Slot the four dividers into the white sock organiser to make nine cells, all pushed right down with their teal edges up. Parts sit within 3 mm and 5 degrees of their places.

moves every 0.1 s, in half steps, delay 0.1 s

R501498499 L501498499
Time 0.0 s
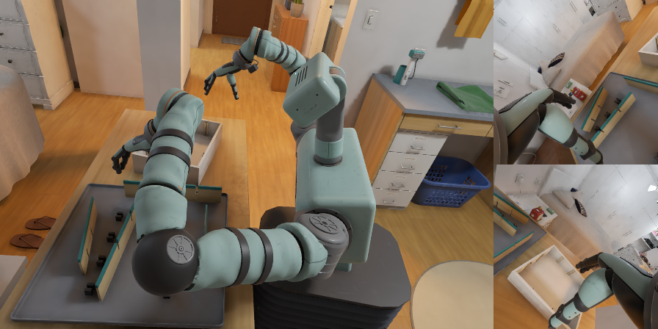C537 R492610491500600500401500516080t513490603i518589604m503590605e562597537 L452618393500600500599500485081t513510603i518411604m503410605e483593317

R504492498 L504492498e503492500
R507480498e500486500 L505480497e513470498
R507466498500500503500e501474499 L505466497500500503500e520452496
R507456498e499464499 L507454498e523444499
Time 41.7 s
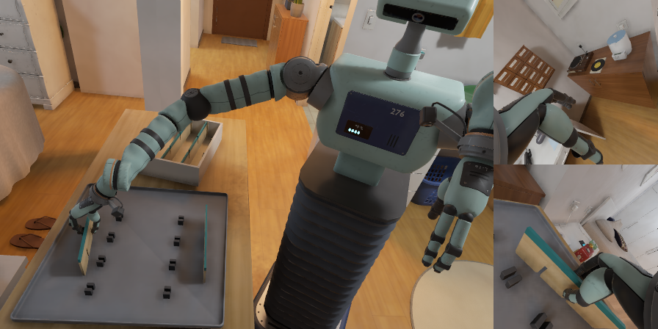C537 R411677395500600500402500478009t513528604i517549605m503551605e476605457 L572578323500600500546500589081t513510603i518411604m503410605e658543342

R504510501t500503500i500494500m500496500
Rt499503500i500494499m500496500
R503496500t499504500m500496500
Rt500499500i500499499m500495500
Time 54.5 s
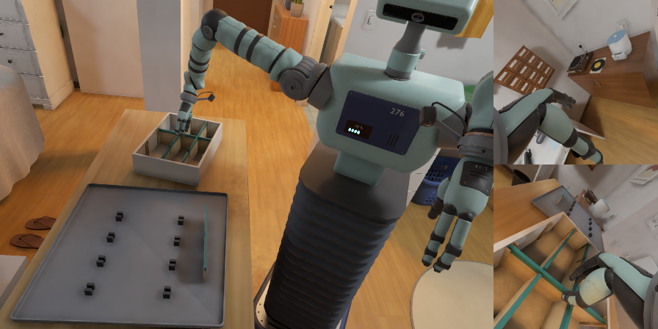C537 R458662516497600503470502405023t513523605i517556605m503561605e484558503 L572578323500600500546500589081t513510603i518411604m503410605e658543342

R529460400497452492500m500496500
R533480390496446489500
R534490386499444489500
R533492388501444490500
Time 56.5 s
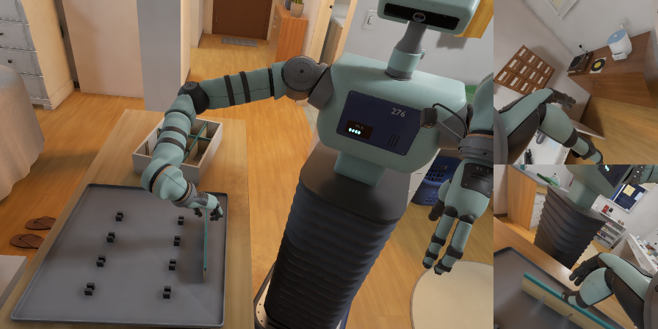C537 R490658401500596528600499504020t513523605i517556605m503556605e474599455 L572578323500600500546500589081t513510603i518411604m503410605e658543342

R503518497
R501508501
hold
hold
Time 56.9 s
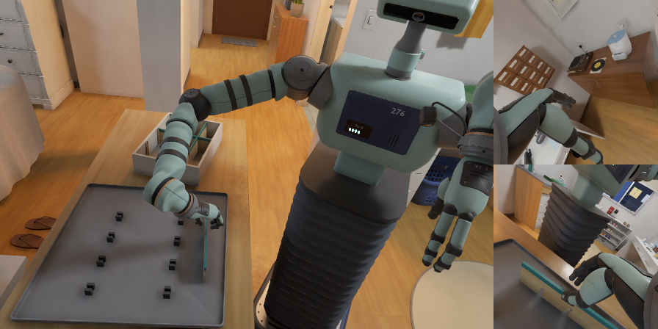C537 R490663399498596528600500508020t513523605i517556605m503556605e476602451 L572578323500600500546500589081t513510603i518411604m503410605e658543342

hold
hold
R503514503
R503530503499500501500t500503500i500498500m501497500
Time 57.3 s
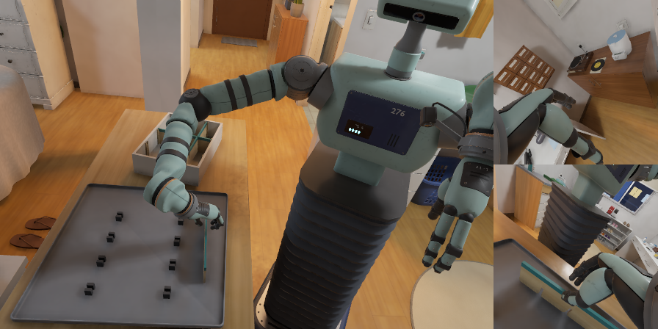C537 R491665399498596528600500508020t513523605i517556605m503556605e476602451 L572578323500600500546500589081t513510603i518411604m503410605e658543342

R501542501t500505500i500496500m501495500
R501546501i500496500
R503542500t500505500i500495500m500495500
R501534501t499505500i500495500m500495500
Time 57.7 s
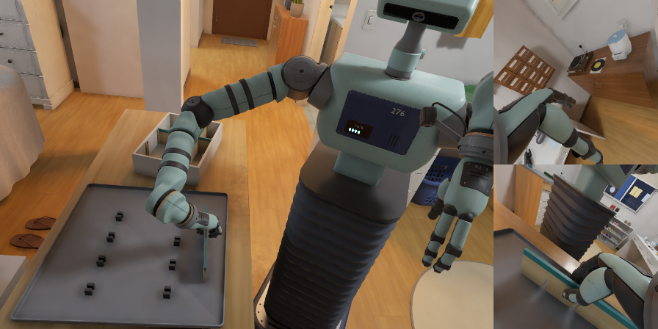C537 R491674399498596527600500508012t513527605i517552605m504552605e478606450 L572578323500600500546500589081t513510603i518411604m503410605e658543342

R503520503t499505500i500495500m500495500
R503510503t500505500i500495500m500495500
R501502501t500505500i500495500m500495500
Rt500500499i500495500m499500500
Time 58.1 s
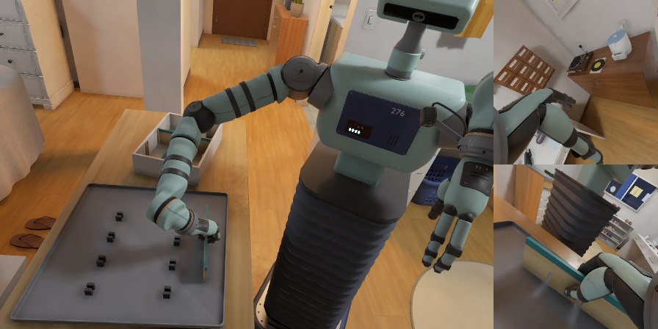C537 R491678399498596527600500508003t513531605i518547606m504547606e479609449 L572578323500600500546500589081t513510603i518411604m503410605e658543342

Rt501506498i500497499m500499499
Rt501512496i500495497m500497498
Rt502516494i499493496m500495497
Ri499492496
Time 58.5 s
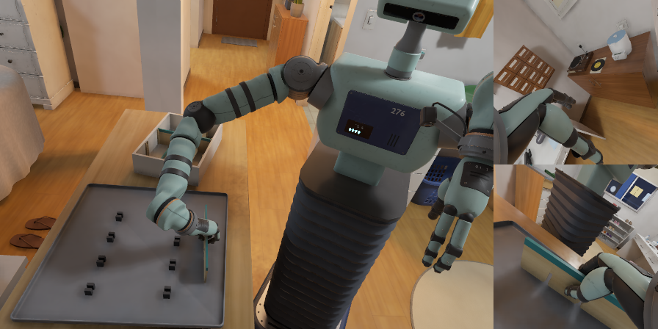C537 R490678399497596527600500508001t513533605i518546606m503546605e479609449 L572578323500600500546500589081t513510603i518411604m503410605e658543342

R503494500t501514495
R501482501i500490496m501495498
R501464501
R504440501
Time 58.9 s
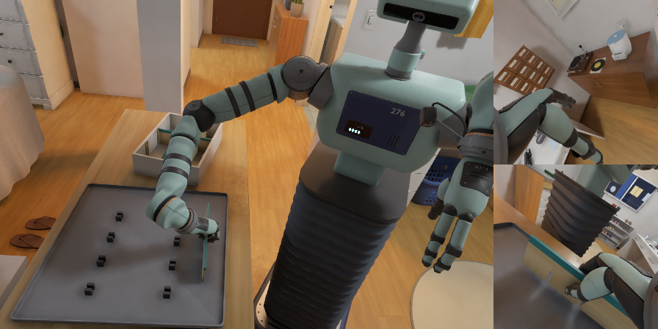C537 R490676399497596527600500508000t513533604i518546605m503546605e479608449 L572578323500600500546500589081t513510603i518411604m503410605e658543342

R503418503
R499400507500502500500
R494392519500510500500
R480410552501530499500e481460579
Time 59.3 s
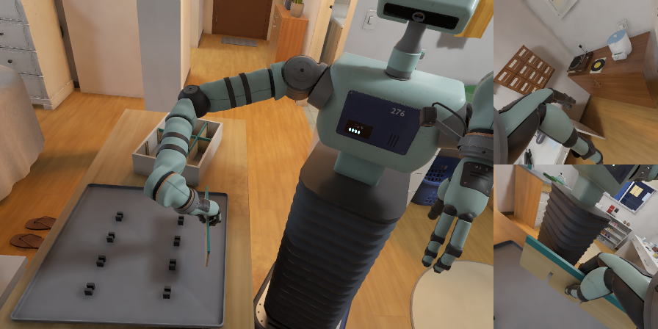C537 R490655401497596527600502504000t513533604i519546605m504547606e474597456 L572578323500600500546500589081t513510603i518411604m503410605e658543342

R468436584501548499500
R461464604500558497500
R458482610500562497500
R458490610501562499500
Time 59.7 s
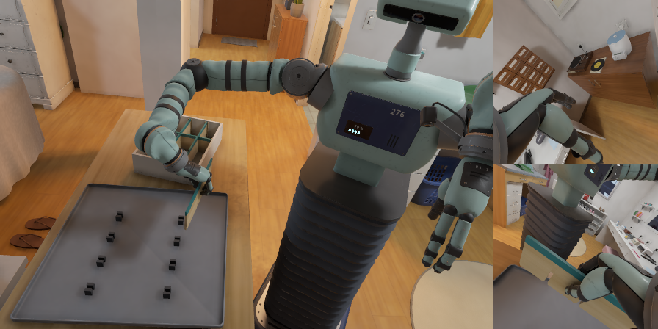C537 R483646418508597525595500470000t513533604i519546605m504547606e472590477 L572578323500600500546500589081t513510603i518411604m503410605e658543342

R461494607501560499500
R462494606501560499500
R465496606501560499500
R464498604501560499500e532370470
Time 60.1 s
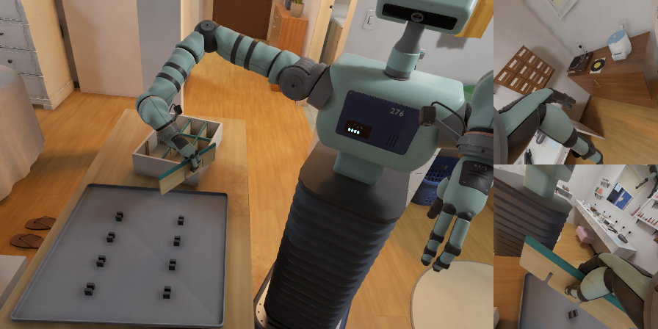C537 R475646442519596519572499430000t513533605i519545605m504547606e479567498 L572577323500600500546500589081t513510603i518411604m503410605e658543342

R460498606503562500500e525418472
R457496609501562501500
R458496610501562501500
R461500610500562500500
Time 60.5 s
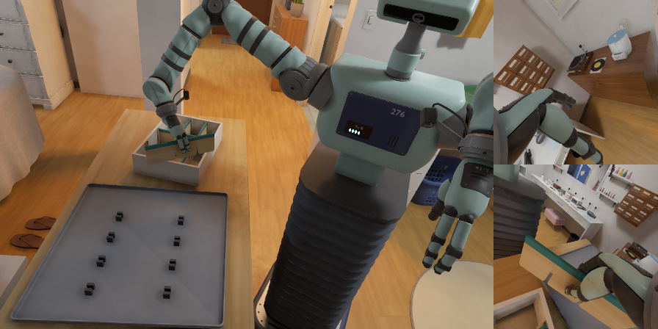C537 R466646465526596509532500405000t513533605i519545605m504547606e485546492 L572578323500600500546500589081t513510603i518411604m503410605e658543342

R465508606500560500500
R470516594500552500500
R478522576500542500500
R487528548500528500500
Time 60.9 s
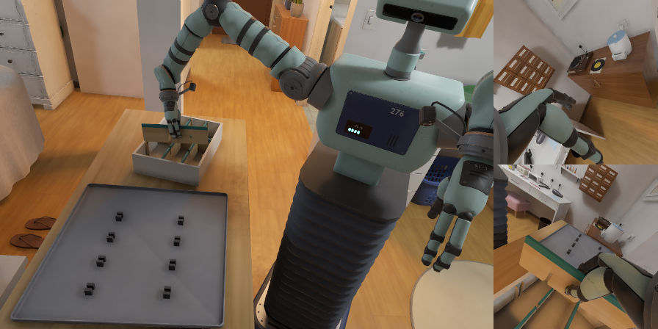C537 R458648487527596497490500400000t513533605i519545605m504547606e485548495 L572577323500600500546500589081t513510603i518411604m503410605e658543342

R496530523500516500500t502514495m500493497
R501522508
R503510503
R503502500
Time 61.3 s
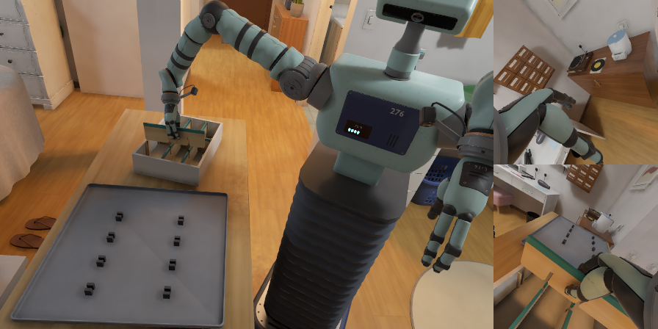C537 R456654492527596495480500402000t513533605i519545605m504546605e484554499 L572578323500600500546500589081t513510603i518411604m503410605e658543342

hold
hold
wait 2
R504504501498502506500
R506512502496502510500
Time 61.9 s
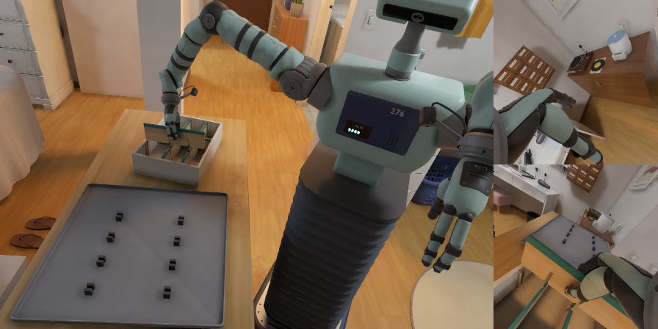C537 R456655491527596495480500402000t513533605i519545605m503546605e484554499 L572578323500600500546500589081t513510603i518411604m503410605e658543342

R504516501
R501518501
R501516501499502501500
R501512501500502503500
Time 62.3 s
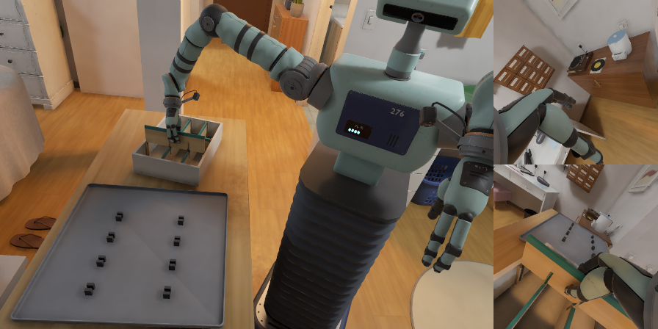C537 R456659492523597493479498402000t513533605i519545605m503546605e483557500 L572578323500600500546500589081t513510603i518411604m503410605e658543342

R503508500502500504500
R506506500
R504502501500500503500
hold
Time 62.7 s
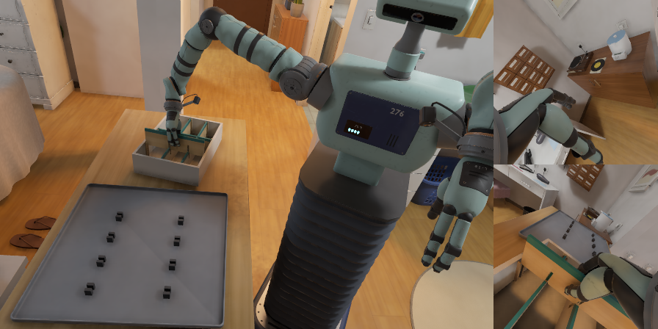C537 R456662492521598493479498402000t513533605i519545605m503546605e483559501 L572578323500600500546500589081t513510603i518411604m503410605e658543342

hold
R503500500
R501506501499500499500
R501512501
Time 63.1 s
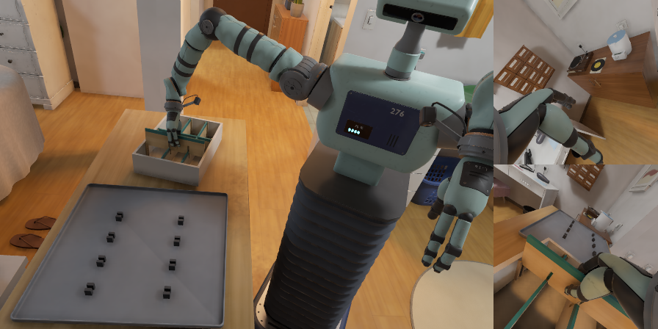C537 R456662492520598493479498402000t513533605i519545605m503546605e483559501 L572578323500600500546500589081t513510603i518411604m503410605e658543342

R501518501
R503522500
R503522500
R504522501
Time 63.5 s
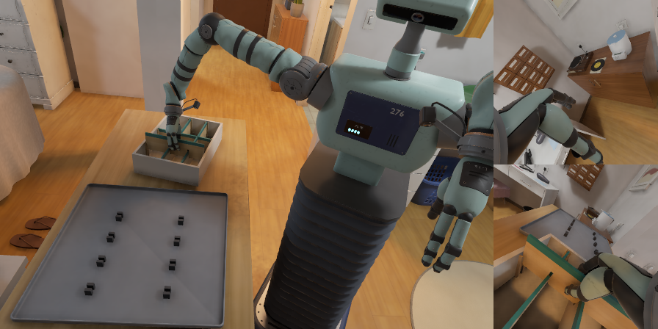C537 R456667492521597492479497402000t513533605i519545605m503546605e482563503 L572578323500600500546500589081t513510603i518411604m503410605e658543342

R503522503
R501522501
R503520500
R501516501
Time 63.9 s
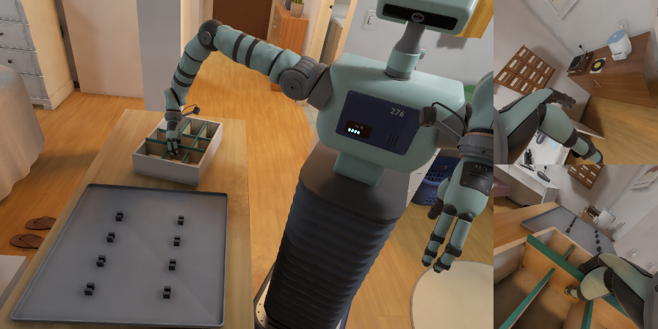C537 R456673492521597492479497402000t513533605i519545605m503546605e482569504 L572578323500600500546500589081t513510603i518411604m503410605e658543342

R503512503
R503508500
R503506500
hold
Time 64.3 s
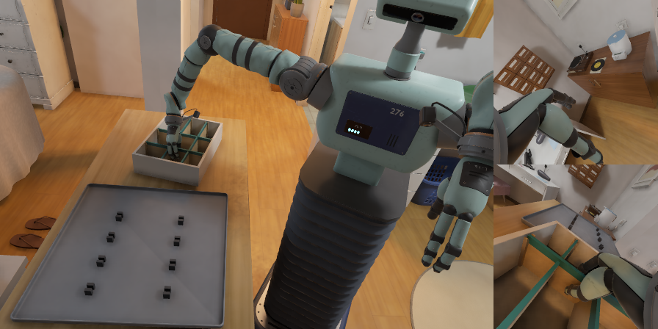C537 R456676492521597492479497402000t513533605i519545605m503546605e482572505 L572578323500600500546500589081t513510603i518411604m503410605e658543342

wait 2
R501498501t501511496i499493497m500495497
Rt500504499i499498499m500498499
Rt500499500i500501500m500501500
Rt500499500i500501500m500501500
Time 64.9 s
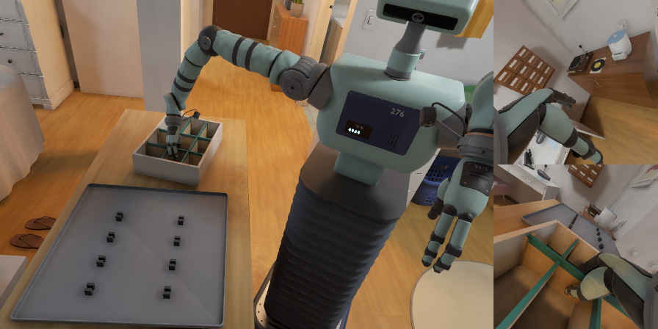C537 R456677492521598493479497402003t513532605i518547605m503547606e482572505 L572578323500600500546500589081t513510603i518411604m503410605e658543342

R501496501t500498500i500502500m500502500
Rt500498500i500502500m500503500
Rt500494500i500506500m500506500
R504496501t500496500i500504500m500503500
R504484501t500495500i500505500m500504500
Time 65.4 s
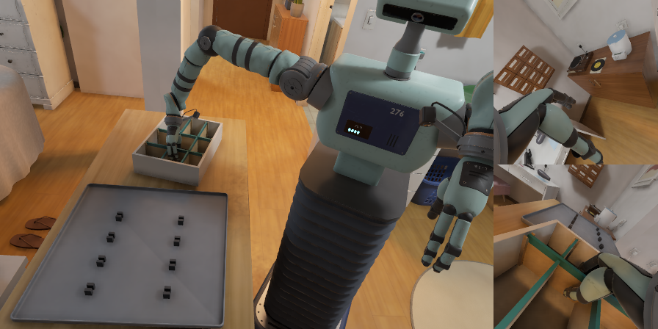C537 R456677492521598493479497402010t513528605i518550605m503551606e482572505 L572578323500600500546500589081t513510603i518411604m503410605e658543342

R503468500t500492500i500509500m500508500
R503446500t500487500i499513500m500513500
R503428500t500484500i499517500m500516500
R503416500i499512500m500512500
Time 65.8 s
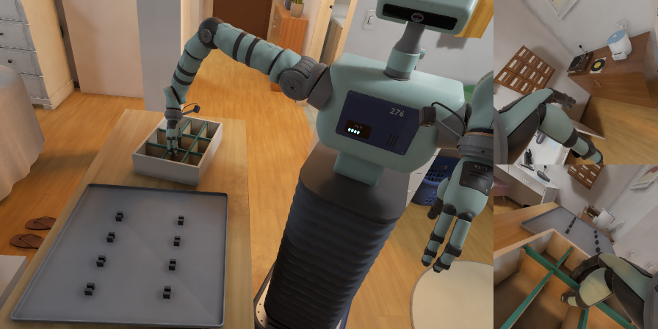C537 R456668492520598493479497402030t513518605i518561605m503561606e482566504 L572578323500600500546500589081t513510603i518411604m503410605e658543342

R503410500
R504408501i500502500
R504408501
R501422501
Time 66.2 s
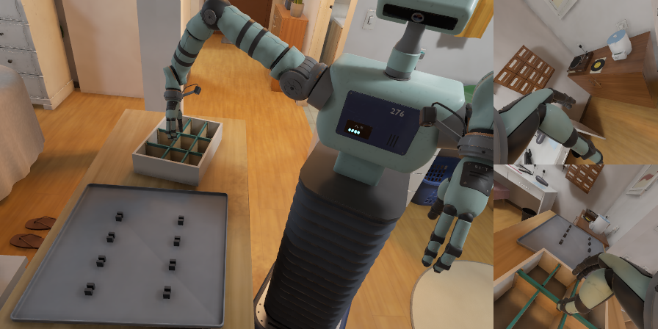C537 R456649492520598493478497402049t513509605i517570605m503570606e485551497 L572578323500600500546500589081t513510603i518411604m503410605e658543342

R501442501
R501464501
hold
hold
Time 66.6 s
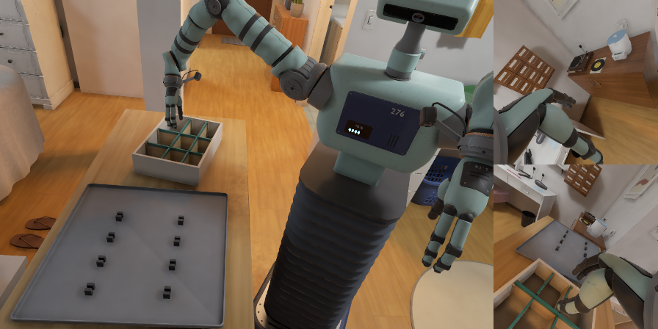C537 R456639492520598493478497402049t513508605i517571605m503570606e488542493 L572578323500600500546500589081t513510603i518411604m503410605e658543342

hold
hold
hold
hold
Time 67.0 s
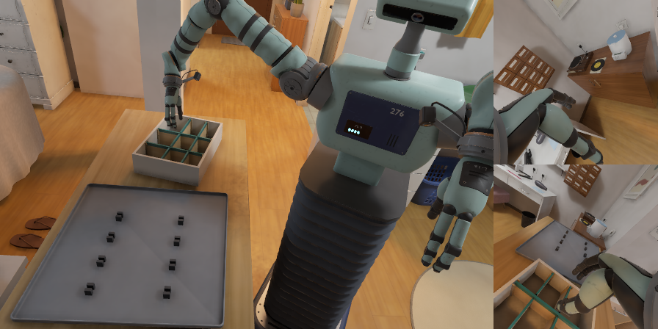C537 R456639492521598492478497402049t513508605i517571605m503570606e488542493 L572578323500600500546500589081t513510603i518411604m503410605e658543342

R504496501
hold
hold
hold
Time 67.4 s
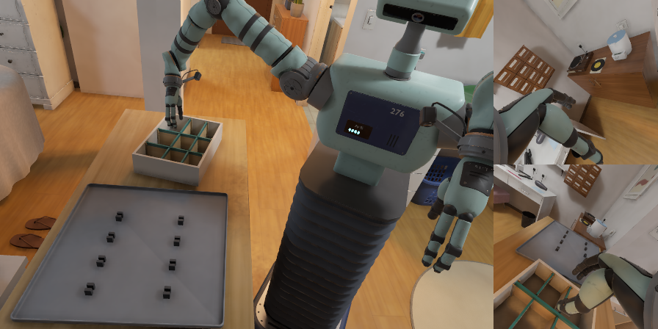C537 R456639492521598492478497402049t513508605i517571605m503570606e488542493 L572578323500600500546500589081t513510603i518411604m503410605e658543342

done
